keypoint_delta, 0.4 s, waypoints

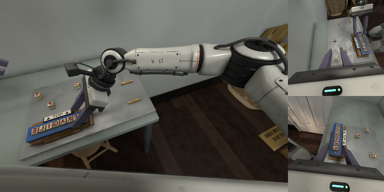R -242 375 189, -65 71 -27, -38 1 93, 60. L -468 249 302, 62 74 26, 38 0 -93, 34. Base. Camera 443, 0 80 59, 100 0 0

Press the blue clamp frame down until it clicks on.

R501503499483501539513499465 L501499501498502498498502498 B500500500
